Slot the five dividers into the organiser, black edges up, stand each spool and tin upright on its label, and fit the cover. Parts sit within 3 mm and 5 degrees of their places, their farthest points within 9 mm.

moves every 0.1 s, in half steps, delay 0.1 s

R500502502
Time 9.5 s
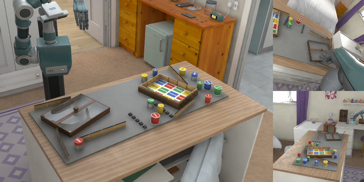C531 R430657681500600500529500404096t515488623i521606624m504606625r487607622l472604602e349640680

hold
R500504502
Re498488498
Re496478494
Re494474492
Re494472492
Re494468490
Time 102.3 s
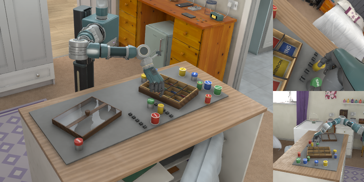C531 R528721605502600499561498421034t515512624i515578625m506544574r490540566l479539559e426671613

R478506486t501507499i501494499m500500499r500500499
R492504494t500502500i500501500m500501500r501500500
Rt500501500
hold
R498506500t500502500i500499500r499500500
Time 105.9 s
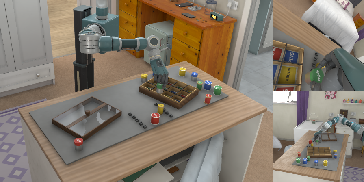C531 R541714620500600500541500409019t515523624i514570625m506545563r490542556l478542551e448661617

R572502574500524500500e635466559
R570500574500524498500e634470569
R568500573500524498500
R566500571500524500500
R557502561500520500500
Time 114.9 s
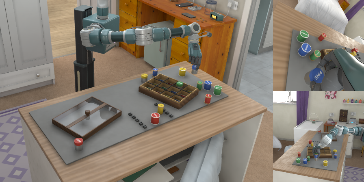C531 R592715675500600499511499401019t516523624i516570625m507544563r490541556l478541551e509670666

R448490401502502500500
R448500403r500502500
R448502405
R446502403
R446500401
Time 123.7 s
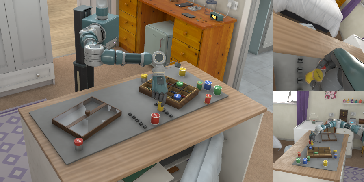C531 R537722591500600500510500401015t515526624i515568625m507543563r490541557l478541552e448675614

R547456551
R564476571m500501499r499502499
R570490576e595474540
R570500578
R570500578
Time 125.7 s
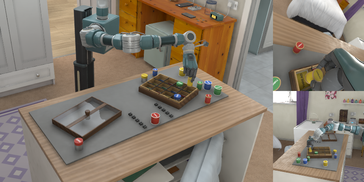C531 R581716639500600500511500401016t515526624i515568625m506545562r490543556l478542551e493670641

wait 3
R496514498
R496530498
R496542498500500502500
R496544498
R498540498
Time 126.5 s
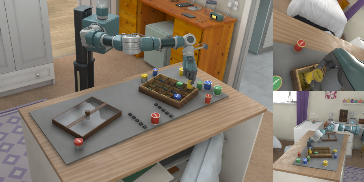C531 R581722638499600500511500401016t515526624i515568625m506545562r490543556l478542551e494674641

R496532498
R496526498
R496518498t501511497i501489497
Rt500504499i500496499
Rt500499500i500501500
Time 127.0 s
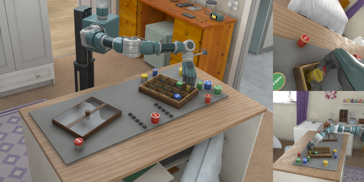C531 R581728638499600500511500401016t515525624i515568625m506545562r490543556l478542551e494676640

Rt500499500
Rt500498500i500502500
Rt500498500i500502500
hold
Rm500499503r500498502l500499502
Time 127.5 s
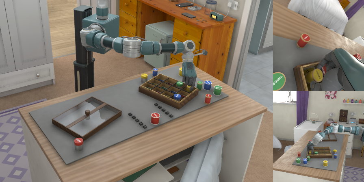C531 R581728638499600500511500401020t515523624i515571625m506545562r490543556l478542551e494676640

Rt500499500m500498507r500499504l501497503
Rm500499508r500498507l501498505
Ri500501500m500500506l500499503
Rm500500505r500500504l500500502
Rm500500502r500500502l501500502
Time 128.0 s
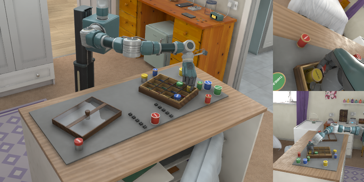C531 R581728638499600500511500401021t515522624i515572625m506543571r490541563l478539556e494676640

Rm500500502r500500502l501500502
Rr500500502
Rl500500502
Rr500499501
R496502500
R494502500
hold
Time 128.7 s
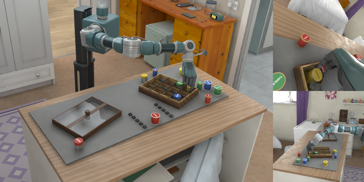C531 R581729639499600500511500401021t515522624i515573625m507543574r490540566l478539560e494676640

hold
hold
R498490498t500496500i500503500
R498476500500498500500i500504500
R508468510500492500500
R520468522500486500500t500498500
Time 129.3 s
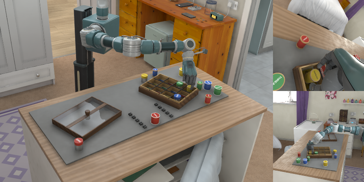C531 R582724639499600500513500401026t515518624i515576625m506543574r490540566l478539560e494674641

R537476535500482500500
R547488543500478498500
R549496545500478498500
R543502541500482498500
R533506533500486500500
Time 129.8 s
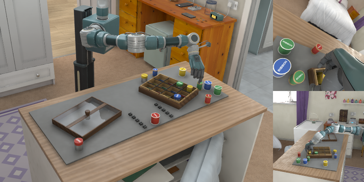C531 R594721650500600500530500405028t515517624i515577625m506543574r490540566l478539560e502673651

R523508524500488500500
R510506512500492498500
hold
hold
R496520498t500502500i500498500
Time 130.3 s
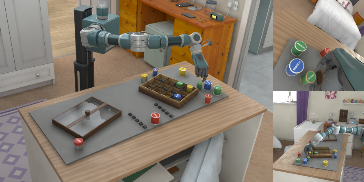C531 R598722653500600500536500407028t515517624i515577625m506543574r490540566l478539560e504674654

R498538500t500504500i500496500
R498544500t500502500i500498500
R496536498t500504500i500496500
R494522498t500499500i500501500
Ri500501500
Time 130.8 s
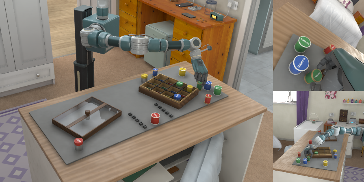C531 R598730654500600500536500407022t515521624i515573625m507543574r490540566l478539560e505678654

hold
Rt500502500i500497500
Rt500505500i500495500
hold
Rt500504500i500496500
Rt500504500i500495500
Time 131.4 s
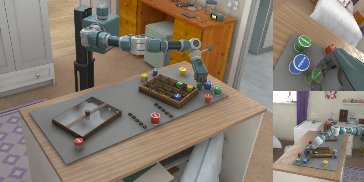C531 R598730653500600500536500407018t515523624i515570625m507543574r490540566l478539560e505678654

Rt501500500i500499500
Rt501506499i501494499m500500499r500500499l500500499
Rt501512497i502488497m500500497r500500497l501500497
Rt501515496i502485496
Rm500500497r500500497l501501497
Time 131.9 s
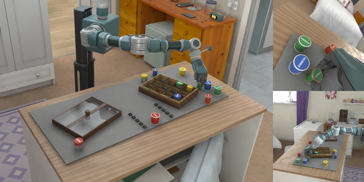C531 R598730653500600500536500407015t515525624i516568625m507543572r490540564l479539558e505678654

Rt501515496i502484495m500500497r500500497l501501497
Rm500500497r500500497
Rm500500497r500500497l500500498
R494498498
R494484498m500500497r500501497l500500498
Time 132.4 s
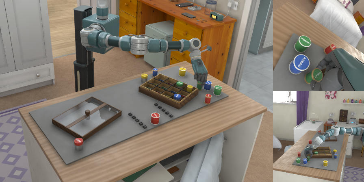C531 R598730654500600500536500407015t515525624i516567625m507543567r490540559l479540554e504678654

R494468498
R494448498m500500497l500501498
R488438498500502500500
R460442495500506500500m500501498r500501499l500501499
R426458490500508500500
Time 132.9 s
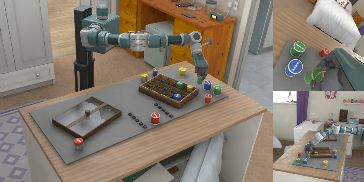C531 R595717654500600500534500406015t515525624i516567625m507544563r490541557l478541551e502671652

R402476482500510500500
R392492482502510500500m500501500r499502499l500501500
R390502484502510500500
R390502484500512502500
R390502484500512502500
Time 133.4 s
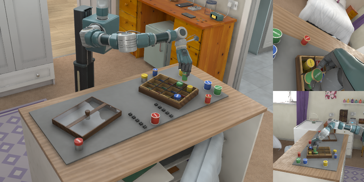C531 R569714650501600500525499403016t515525624i516567625m507545563r490543556l478542551e484667633

R390504482500510502500e453470473
R388504480500510502500e450454479
R388502482502512502500e450448487
R392502484502512502500e452458489
R398504482500510502500e454462493
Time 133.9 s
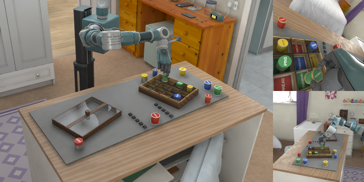C531 R541714646501600500516500401016t515525624i516567625m507545563r490543556l478542551e464659623

R410504484500510502500e464466499
R424506488500508502500e474476501
R446510491
R468514493500502502500
R486512494502502500500
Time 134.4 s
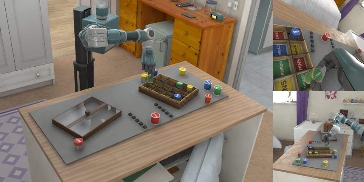C531 R524715644500600499511499401016t515525624i516567625m507545563r490543556l478542551e451657619

R494506496
R496502498
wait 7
R498502496
hold
hold
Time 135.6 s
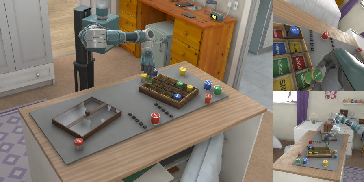C531 R524716644500600500510500401016t515525624i516567625m507545563r490543556l478542551e450657619

hold
R496514496
R496528496498500500500
R496540496
R496542496
R496538498
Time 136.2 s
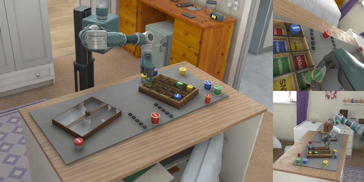C531 R523722643500600499510499401016t515525624i516567625m507545563r490543556l478542551e452660618

R496532498
R496524498
R498518496t501512497i501489497
Rt500504499i500496499
Rt500499500i500501500
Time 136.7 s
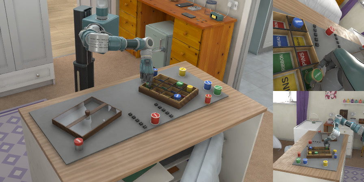C531 R523729643500600499510499401016t515525624i516568625m507545563r490543556l478542551e453662618

Rt500499500
Rt500498500i500501500
Ri500501500
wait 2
Rt500499500i500501500m500499505r500499502l500500502
Ri500502500m500499506r500498506l501498505
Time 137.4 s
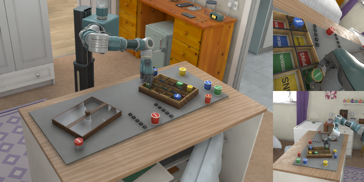C531 R523729643500600499510499401020t515522624i515570625m507545563r490543556l478542551e453662618

Rm500500506r500499504l501497505
Rm500500506r501497504l501498504
Rm500499505r501498504l500500503
Rl500500502
Rr500500502l500500502
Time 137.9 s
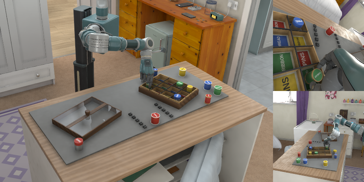C531 R523729643500600499510499401021t515522624i515572625m507544573r491539563l478540558e453662618

R496500498t500496500i500503500m500500501r499501502
R496488498t500493500i500507500
R496474502
R494466520
R491468542
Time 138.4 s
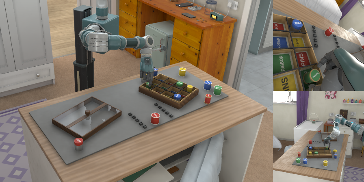C531 R523724645500600499510499401031t515515624i515579625m507543574r490540566l478539559e453660618

R488480568e567448543
R484490582502500502500e577436556
R482498582e581448558
R484502570e575456558
R487506554e567456561
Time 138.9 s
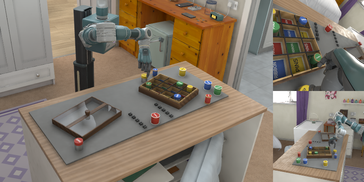C531 R520721665500600500510500401031t515515624i515579625m507543574r490540566l478539559e464650627

R491508540e559466555
R492506520
hold
hold
R498502496
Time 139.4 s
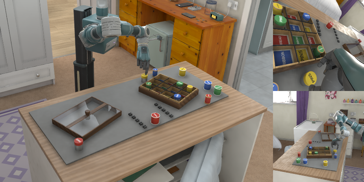C531 R519722671499600500510500401031t515515624i515579625m507543574r490540566l478539559e467646631

R498504498t500501500i499498500
R498520502t500505500i500496500l501500500
R496536502500498498500t500501500i500499500
R496542500
R496536498i500501500
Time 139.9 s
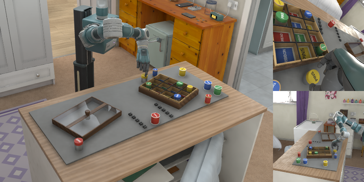C531 R519728672500600500511500401029t515517624i515577625m507543574r490540566l479539559e470649631

R496522498
R498508498
hold
Rt500502500i500498500
Rt500505500i500495500
hold
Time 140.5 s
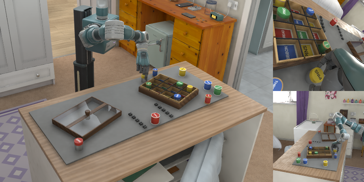C531 R519730672500600500511500401027t515517624i515576625m507543574r490540566l479539559e471650631

Rt500504500i500495500
Rt500503500i500495500
Rt500503500i500495500
Ri500497500
Rt501509498i501492498m500500498r500500498l500500498
Rt501515497i502486496m500500497r500500497
